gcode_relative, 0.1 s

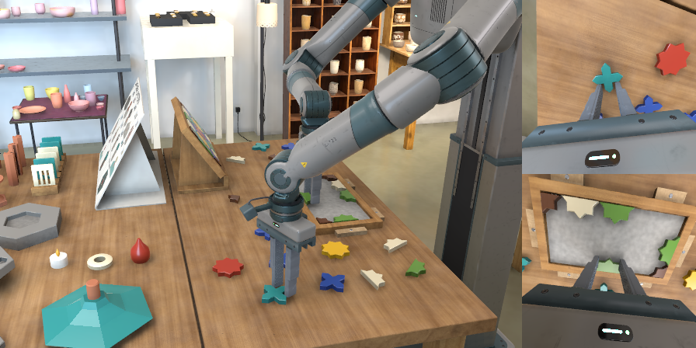R 429 7 34, 0 0 -100, 1 100 0, 48. L 616 384 19, 0 0 -100, 41 -91 0, 31. Base. Camera 893 1299 683, -22 -89 -40, -97 24 1

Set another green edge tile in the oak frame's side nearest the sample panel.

T1 G91 G1 X0.2 Y0.0 Z-0.9 A0.0 B0.0 C0.0 S38.6
